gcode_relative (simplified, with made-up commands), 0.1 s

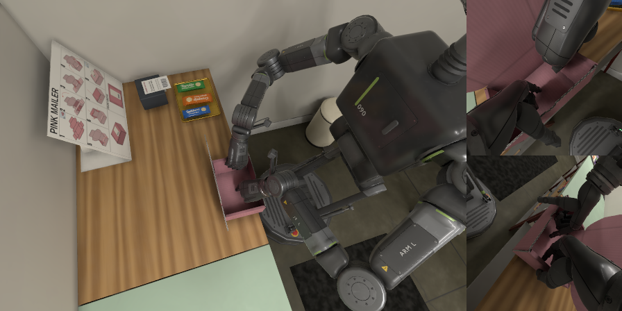R 414 -114 848, 28 -24 -93, 4 97 -24, 9, tips 16 31 123, 15 67 125, 7 43 70, -10 41 62, -21 39 56. L 369 8 825, -26 -11 -96, -94 26 23, 73, tips 15 12 123, 15 -108 123, 7 -44 74, -10 -40 66, -22 -39 60. Base. Camera 561 226 1665, -17 -40 -90, -96 29 6

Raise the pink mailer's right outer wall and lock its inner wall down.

T1 G91 G1 X0.9 Y-0.1 Z-1.1 A1.0 B0.1 C0.0 S5.6
T1 M100 (index) 0.5 0.1 1.0
T2 G91 G1 X0.0 Y0.0 Z0.0 A0.0 B0.0 C0.0 S70.9
